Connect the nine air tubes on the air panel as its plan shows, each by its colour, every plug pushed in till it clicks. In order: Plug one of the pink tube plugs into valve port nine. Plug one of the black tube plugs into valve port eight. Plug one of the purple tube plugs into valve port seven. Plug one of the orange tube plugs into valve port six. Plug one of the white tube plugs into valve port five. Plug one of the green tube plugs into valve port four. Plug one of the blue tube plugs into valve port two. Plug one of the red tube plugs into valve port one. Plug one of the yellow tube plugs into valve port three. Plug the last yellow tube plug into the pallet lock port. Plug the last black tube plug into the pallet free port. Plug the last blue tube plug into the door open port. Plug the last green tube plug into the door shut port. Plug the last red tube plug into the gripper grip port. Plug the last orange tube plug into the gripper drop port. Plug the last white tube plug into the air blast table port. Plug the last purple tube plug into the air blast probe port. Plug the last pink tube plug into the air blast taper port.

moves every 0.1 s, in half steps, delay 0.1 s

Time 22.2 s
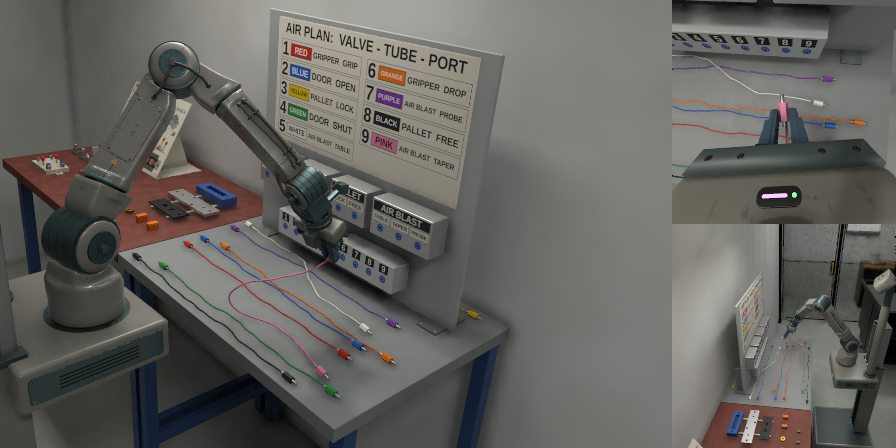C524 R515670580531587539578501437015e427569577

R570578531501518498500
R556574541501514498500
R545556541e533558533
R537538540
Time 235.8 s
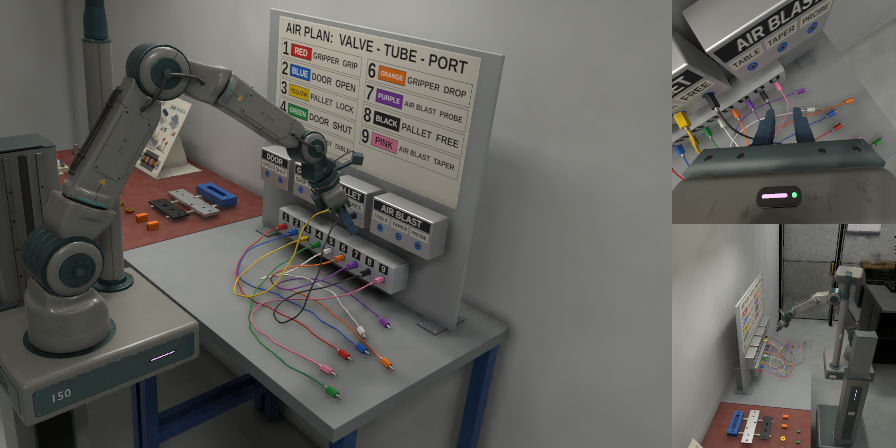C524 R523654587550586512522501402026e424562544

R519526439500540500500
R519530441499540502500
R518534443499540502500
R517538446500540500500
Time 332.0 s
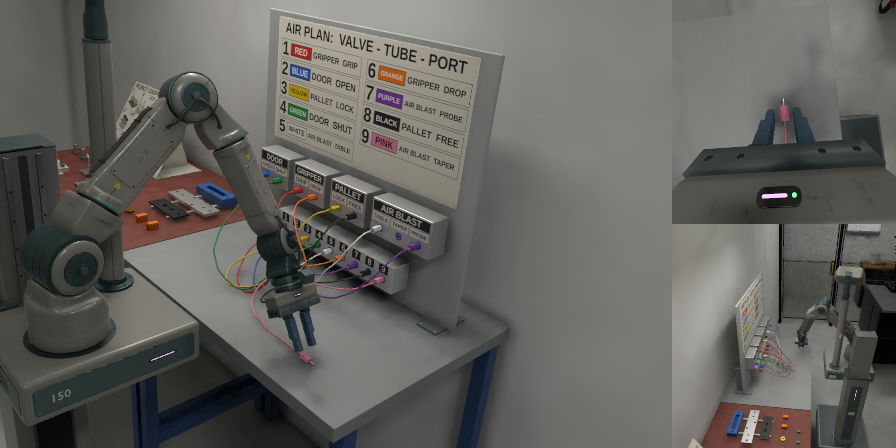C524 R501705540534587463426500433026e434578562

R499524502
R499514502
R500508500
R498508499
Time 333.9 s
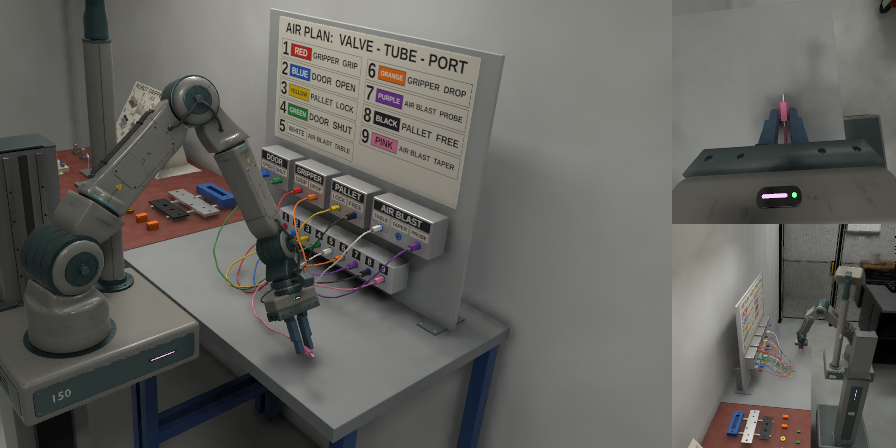C524 R500704540534587463427500432015e433578563

R502420507500466500500
R503428510500462500500
R506432513500460500500
R509436516500460500500
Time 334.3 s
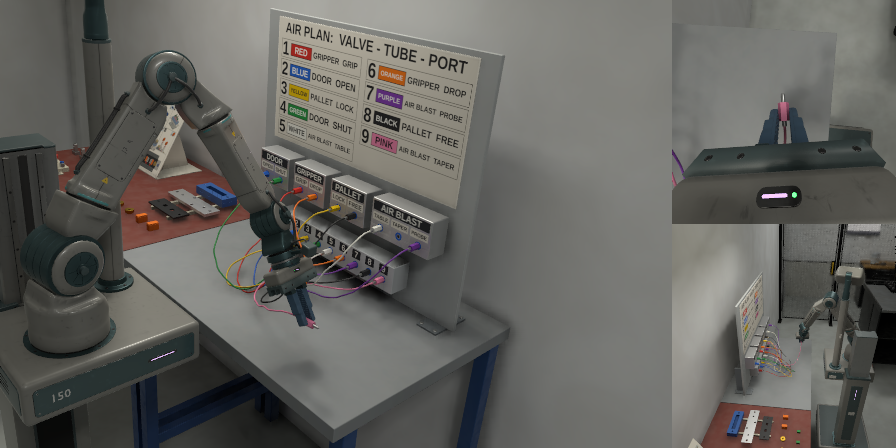C524 R501687542541587471442500418015e424565551

R514436520500460500500
R517438523500460500500
R521440526500460500500
R527444531500460500500
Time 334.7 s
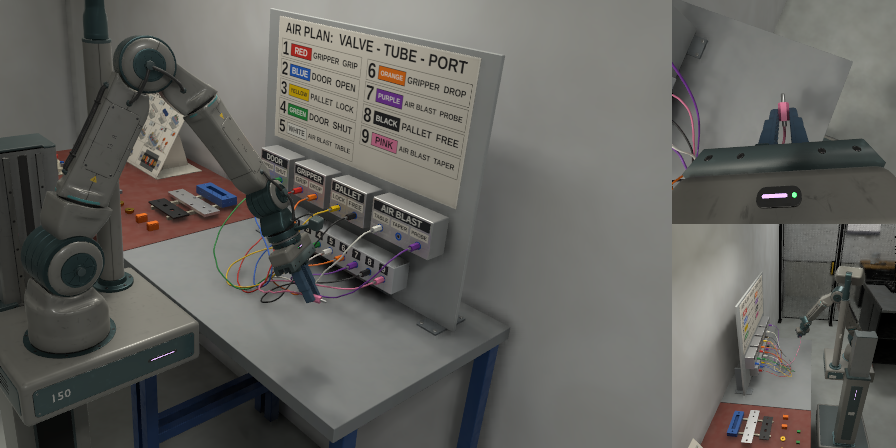C524 R503674546547587484468500405015e418558538

R532448536500460500500
R537456540500460500500
R538462543500460500500
R541470546500460500500
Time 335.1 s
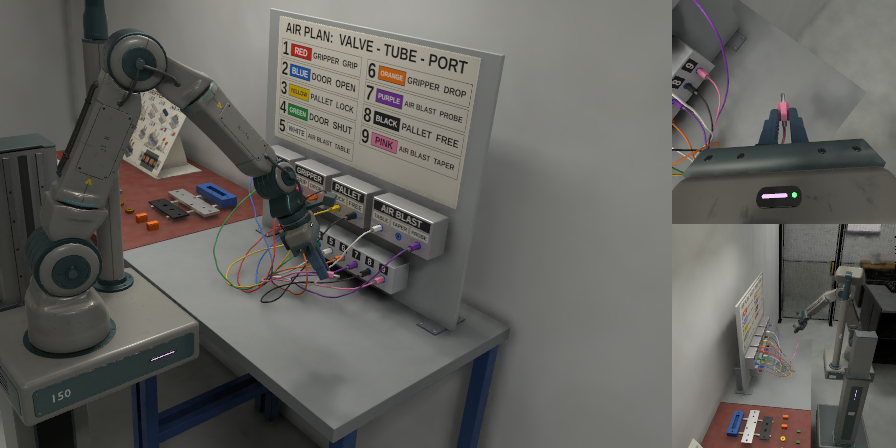C524 R509664552550587497495500400015e418555528

R545476547500460500500
R547482548500460500500
R546482550500458500500
R546484550500458500500
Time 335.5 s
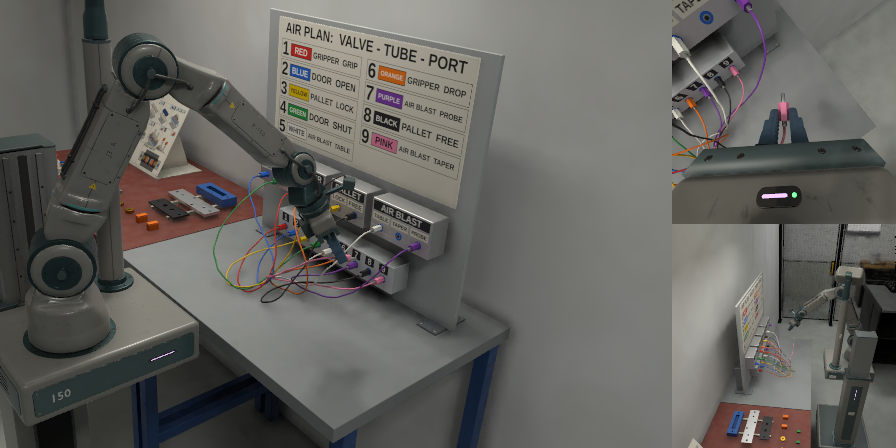C524 R518658562549587511522500402015e424557523

R546486550500460500500
R546492550500460500500
R545498552500460500500
R547506553500464500500
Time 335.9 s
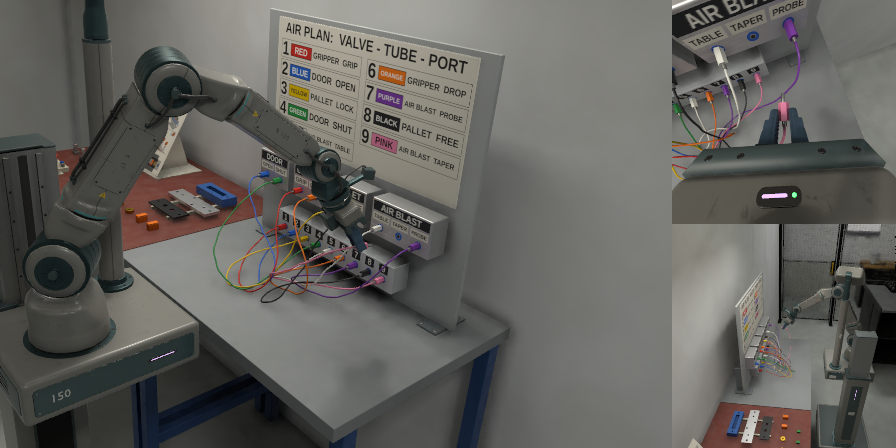C524 R528656572543587524548500413015e436562518

R549514553502468501500
R549516549503478499500
R542512542501488498500
R531506534
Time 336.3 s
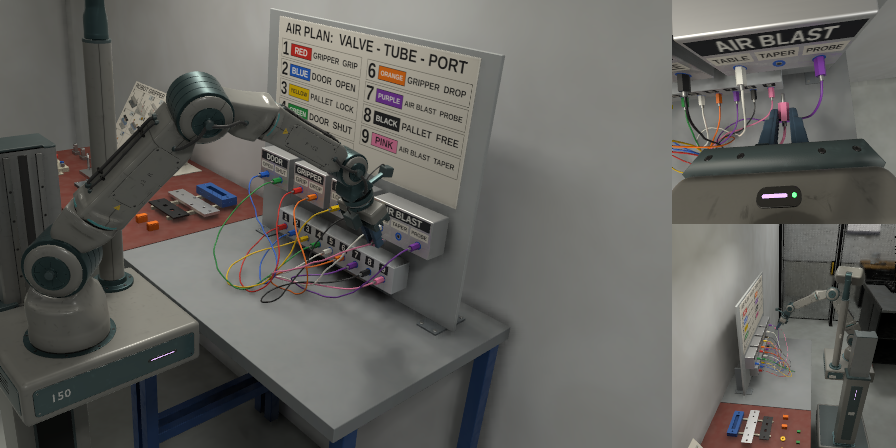C524 R538658582537587533566500425015e449571516

R521502524
R513500511
hold
hold
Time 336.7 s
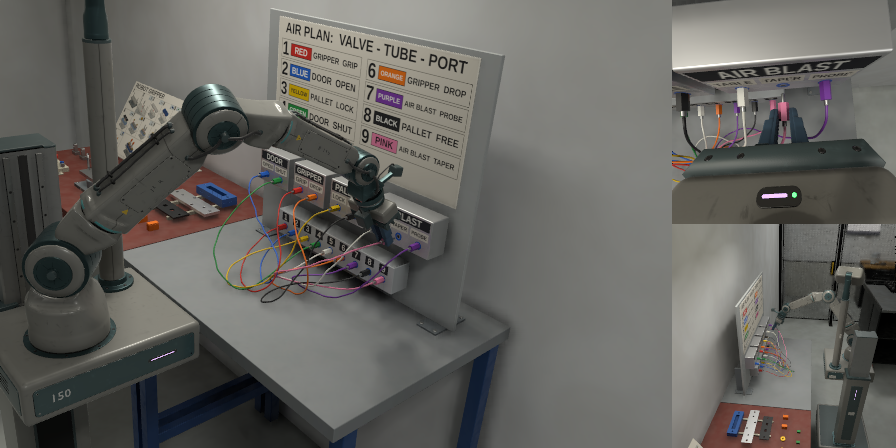C524 R543659587537587533568500426015e454576520

hold
hold
R502500501
R505498504502500501500
R509498505
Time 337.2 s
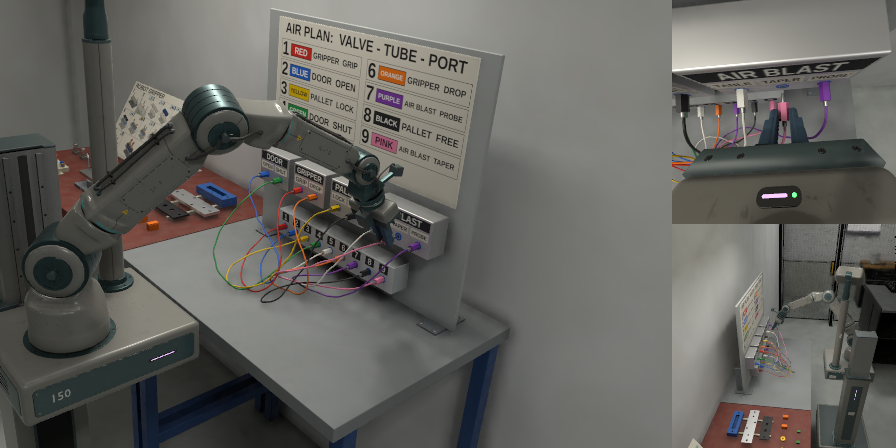C524 R543659587537587534568500426015e454576520

R508498507
R508500507
R507498509
R510500508
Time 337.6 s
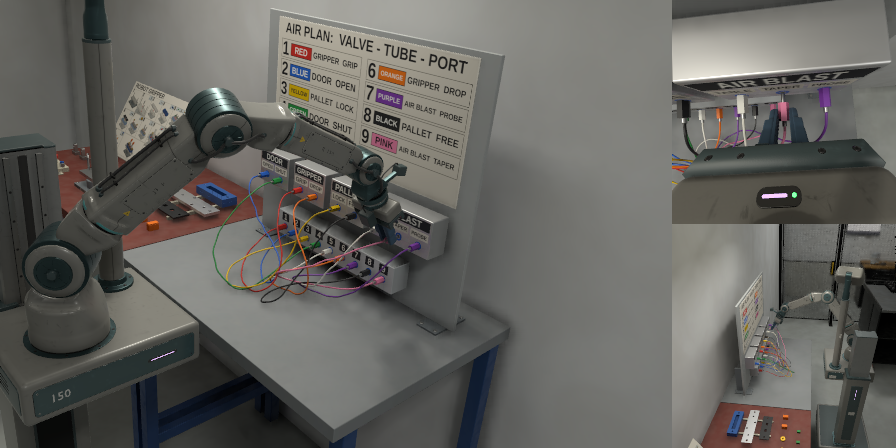C524 R545658589537587534568500426015e455577521

R507500509
R510500508
R511500510
R513500511
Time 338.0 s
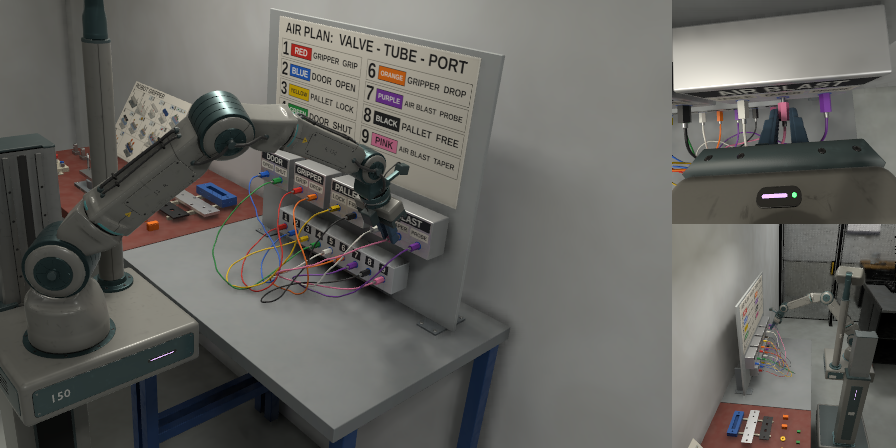C524 R546658590536587534568500426015e456579522

R513500511
R514500513
R518500515
R519500517
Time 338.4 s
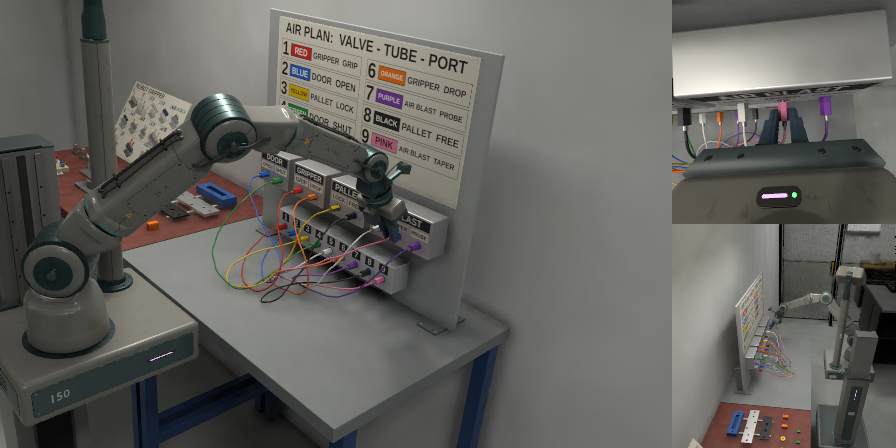C524 R547658590535587533568501426015e457580523

hold
R513500511
hold
R512500513
R511500512
R505500504
R497500497
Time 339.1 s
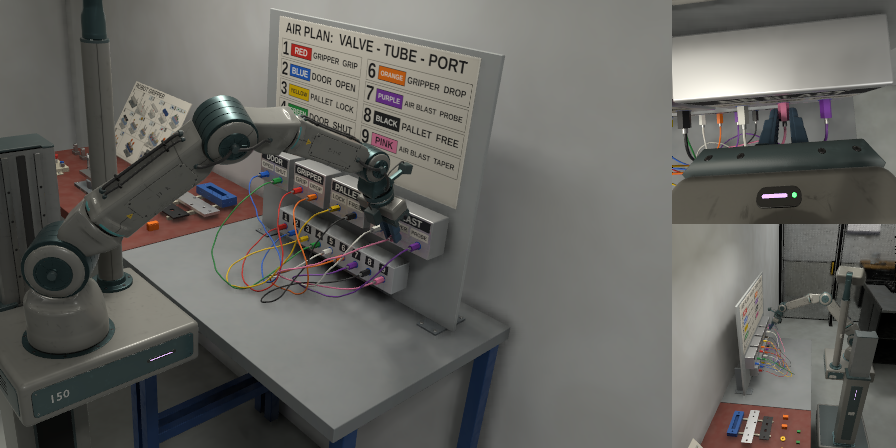C524 R548658591535587533568501426015e458581524

R495500496
hold
hold
R498498499500500500500
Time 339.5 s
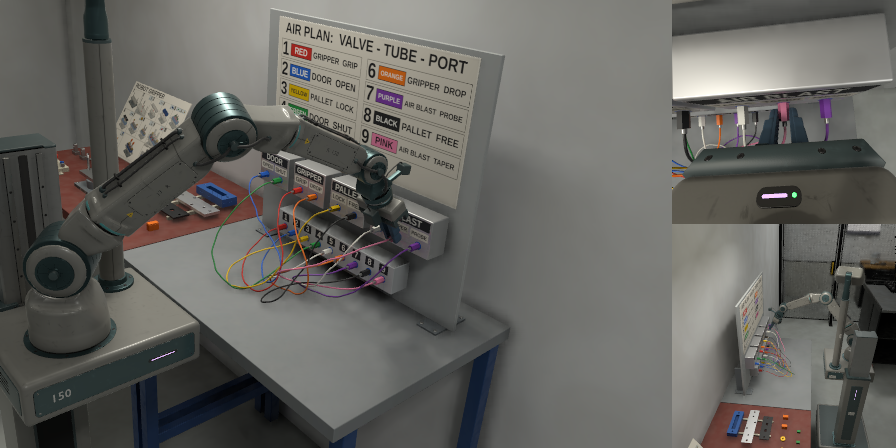C524 R548659591537586534567500426015e457580523

hold
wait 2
R498498499500500500511
hold
hold
